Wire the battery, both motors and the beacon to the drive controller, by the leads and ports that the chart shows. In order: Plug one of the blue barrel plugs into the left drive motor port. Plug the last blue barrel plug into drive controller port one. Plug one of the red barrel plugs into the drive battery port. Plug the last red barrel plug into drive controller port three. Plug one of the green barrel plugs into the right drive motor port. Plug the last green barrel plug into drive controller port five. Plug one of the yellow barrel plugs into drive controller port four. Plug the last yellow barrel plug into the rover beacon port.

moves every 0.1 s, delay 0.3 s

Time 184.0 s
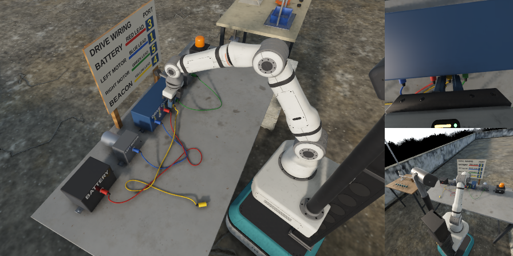C550 R472703453484599507543500590018e561611415

R500498500
R502487499500499499500
R504475497500496499500
R505473493502490499500
R505479488503484499500
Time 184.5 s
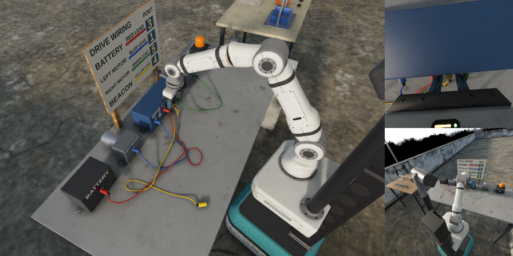C550 R472703453485599507543500590030e561611415

R505486483503481498500
R505489480504480499500
R504492478504480500500
R504494477504480500500
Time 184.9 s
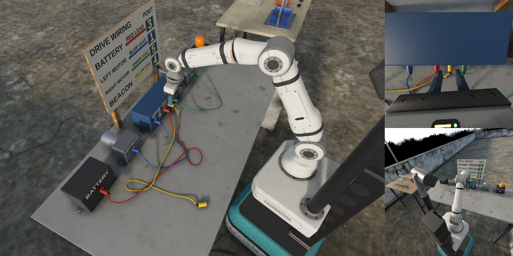C550 R473694451485599507531498595030e565608413

R504496477504480500500
R504497477504480501500
R504498476504480501500
R504498476504480501500
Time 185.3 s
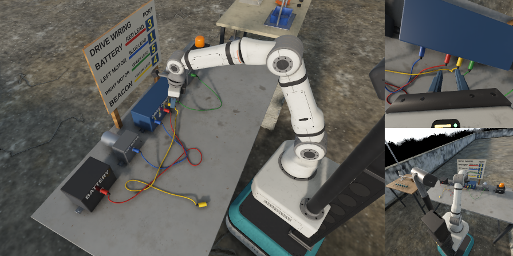C550 R475691442484598509504492600030e569605408

R503499476504480502500
R503498477504480503500
R503499477504480502500
R503499476505480502500
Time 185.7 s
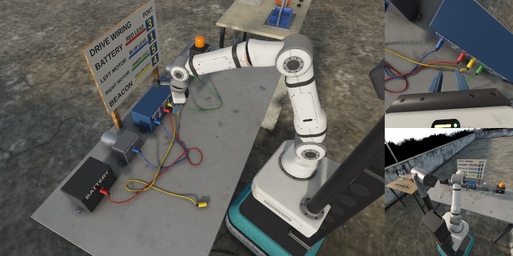C550 R477690433480598509476486596030e574602404

R503500476505480503500
R503500476505480503500
R503501476505481502500
R502501476505481502500
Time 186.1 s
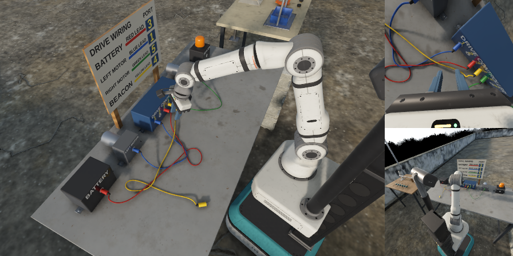C550 R478689423474596509451479585030e579600400

R503500476504480502500
R503500476504480502500
R503500475505480502500
R503501475505480502500
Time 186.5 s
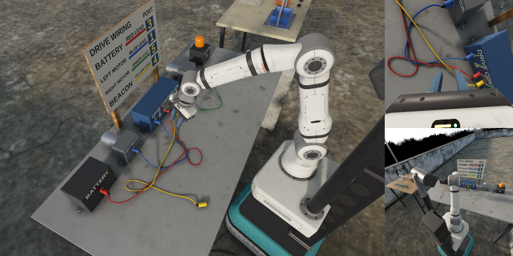C550 R480690414468594508431471566030e583598397

R504500475505480501500
R504500475505481501500
R504501475506480500500
R504501475506480500500
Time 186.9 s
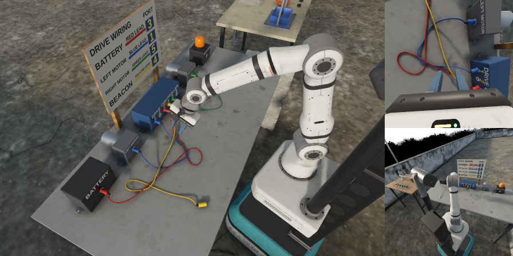C550 R481690404464593505416465542030e587596394

R504501475505480499500
R504500475505481498500
R504501476505481497500
R505501476505480497500
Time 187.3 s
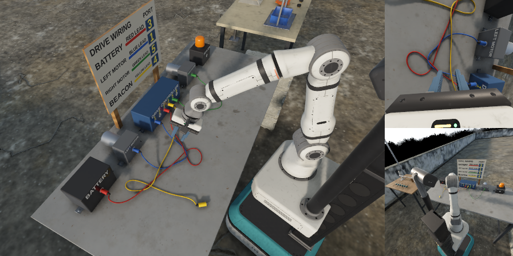C550 R483690394462593502409462515030e590596392

R505501476505480496500
R505501476505481495500
R505501476505481494500
R506501477504481494500
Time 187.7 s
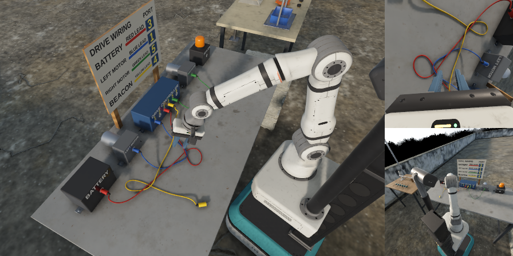C550 R485691384465594499407465487030e590596390

R506501477504481494500
R505502477504481493500
R505501477503481493500
R506501478503481492500
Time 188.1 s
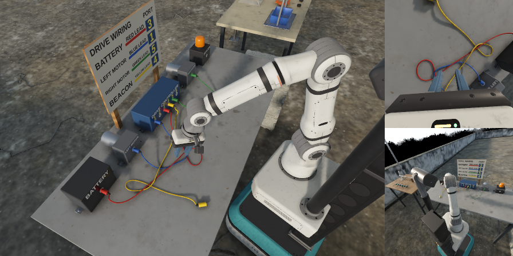C550 R487691374472596498412474460030e588596388

R506501479503482492500
R506501478503482491500
R506501479502482490500
R506502479501482490500
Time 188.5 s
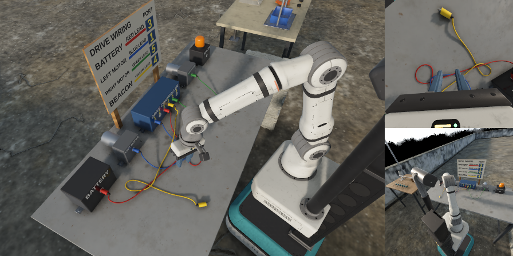C550 R490691365483598497424485437030e584598385

R506503480501482490500
R507502480501482491500
R507502480501482490500
R507502480500482490500
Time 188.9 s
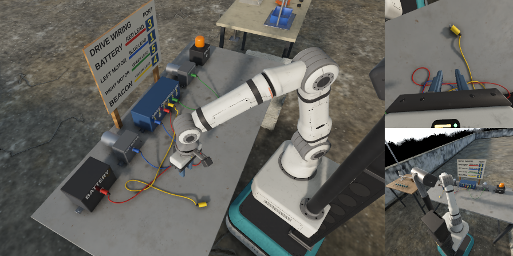C550 R492692357496600498441496419030e578600382

R507504480499482490500
R507504480498482490500
R508504480498482490500
R507506480498482490500
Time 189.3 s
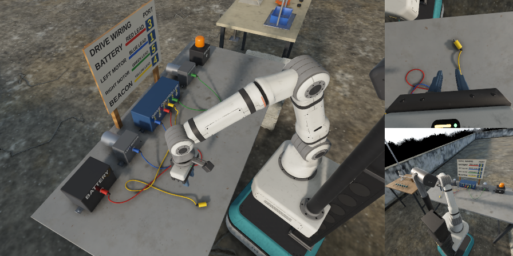C550 R495693349510599501464504407030e572603377

R508507481497482491500
R508510483496482491500
R509512487496483492500
R508513491496486494500
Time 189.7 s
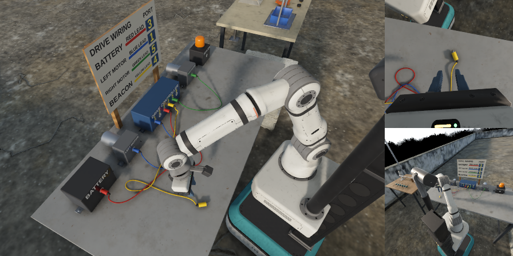C550 R499695341523597503489506401030e566607372

R505509496497491497500
R502503499
hold
hold
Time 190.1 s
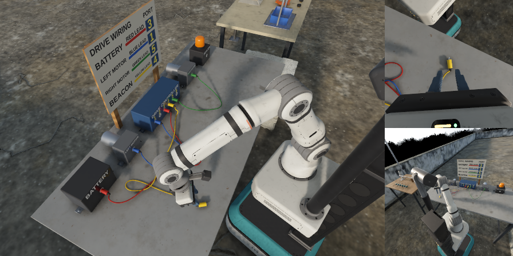C550 R502700335533594505513501401030e562611368

R504508500
R507517500
R509523500
R509523501
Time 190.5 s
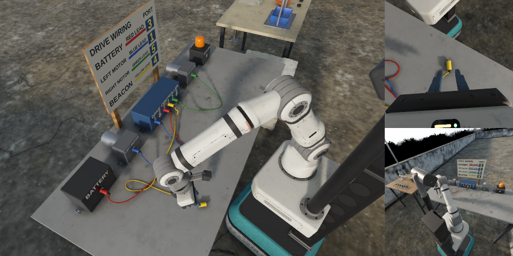C550 R503700335533594505516500401030e562611368

R508519501
R505514501
R502507500
hold
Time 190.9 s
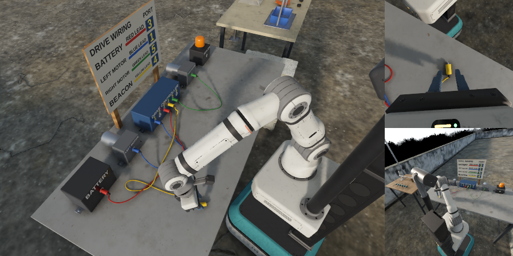C550 R506708335533594505516500401030e561611368

hold
hold
hold
R500500500501500499470
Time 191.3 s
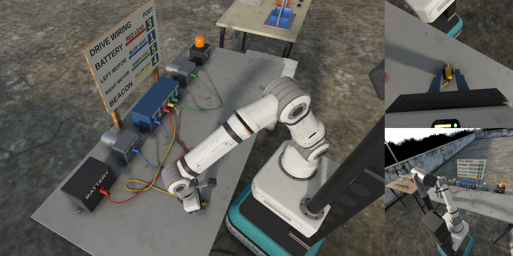C550 R507712335533594505516500401030e561612367

hold
R500500500500500500500
hold
hold
hold
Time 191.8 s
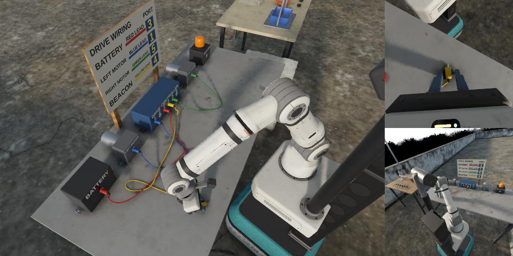C550 R507712335534594506516500401024e561612367

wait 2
R500493500500501500500
R500481501501503501500
R501471506502507503500
R502468513504512505500
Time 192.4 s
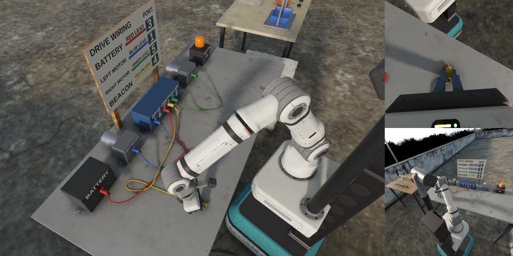C550 R507712335534594506516500401014e561612367

R502472522505516507500
R503478529504518509500
R503484534504518510500
R504488536503518510500
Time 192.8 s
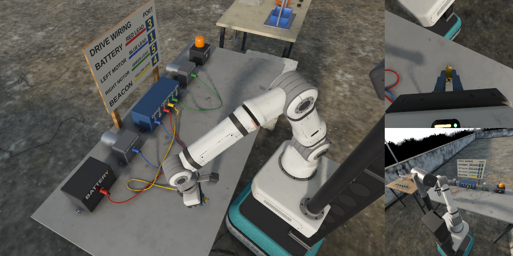C550 R507703338530595505507503400014e566608370

R504492537503517510500
R504495537502517511500
R504497537502518511500
R504498537501518510500
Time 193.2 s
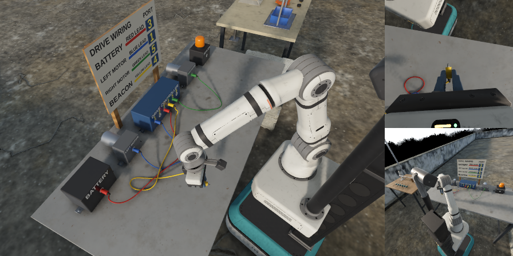C550 R508695350519598503481507402014e577601378

R503498538501518510500
R504499538501518510500
R504499538501518510500
R504500538501518510500
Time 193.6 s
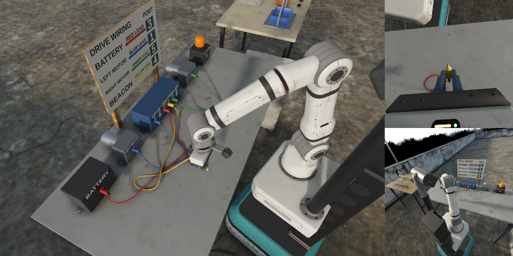C550 R509694365505600502457504410014e589596385

R504499539500518510500
R505499540500518510500
R505499540500519509500
R505500540500519509500
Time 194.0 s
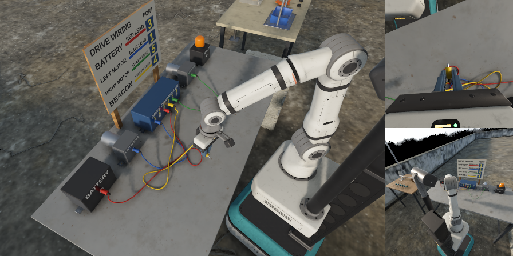C550 R510694381491600502435496424014e599594390

R505499541500519508500
R505499542500519508500
R505499542499519507500
R506500543499519507500
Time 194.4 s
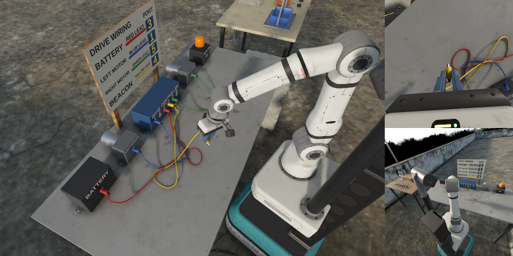C550 R512693397479598505419485443014e607593392

R506499544499520506500
R507499544499520506500
R507499544499520505500
R507499545499520504500
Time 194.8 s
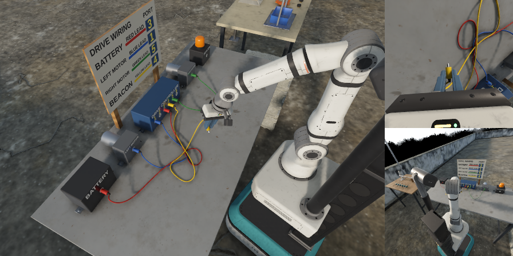C550 R514693414471595509409475467014e611593392

R507499545499521504500
R507500545498521503500
R508499545498520503500
R507499545498520503500
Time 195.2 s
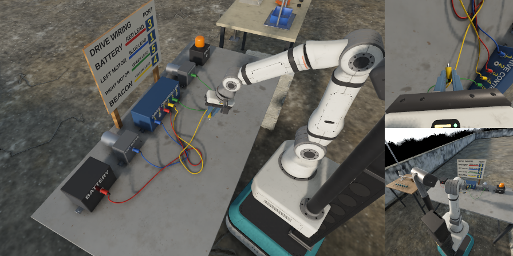C550 R516693432467593516405468494014e611593393

R508499545498521503500
R508500545497521502500
R508500545497520502500
R508500545496520502500
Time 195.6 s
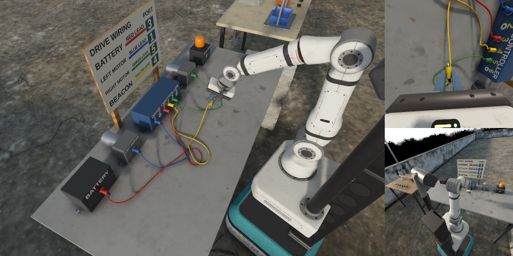C550 R519693450468592521409464521014e607593396

R508499544496520503500
R508500544496520503500
R508500544496520503500
R509500544495520502500
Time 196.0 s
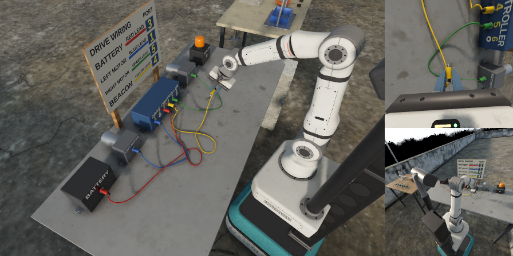C550 R522693468472593525420463548014e602594402

R508499543495520503500
R508499543495520503500
R508499543495520504500
R508500543494519504500
